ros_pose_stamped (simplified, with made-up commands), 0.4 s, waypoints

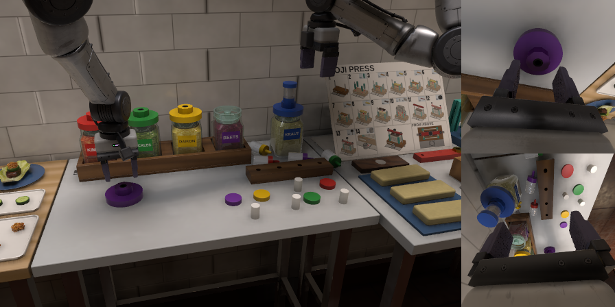R 160 -60 299, -1 1 -100, -98 17 1, 94. L 252 460 74, 0 0 -100, 18 98 0, 55. Base. Camera -581 598 515, 79 -43 -44, -47 -88 0
right_pose: {position: {x: 0.1602, y: -0.0605, z: 0.2989}, orientation: {x: 0.643, y: -0.766, z: -0.004, w: 0.000}}
right_gripper: {position: 0.0940}
left_pose: {position: {x: 0.2518, y: 0.4596, z: 0.0743}, orientation: {x: -0.089, y: -0.996, z: 0.002, w: 0.000}}
left_gripper: {position: 0.0546}
base: {forward: 0.0000, left: 0.0000, turn_left: 0.000}

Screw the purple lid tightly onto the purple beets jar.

right_pose: {position: {x: 0.1603, y: -0.0604, z: 0.2989}, orientation: {x: 0.643, y: -0.766, z: -0.004, w: 0.000}}
left_pose: {position: {x: 0.2517, y: 0.4600, z: 0.0326}, orientation: {x: -0.090, y: -0.996, z: 0.002, w: 0.000}}
base: {forward: 0.0001, left: 0.0000, turn_left: 0.000}
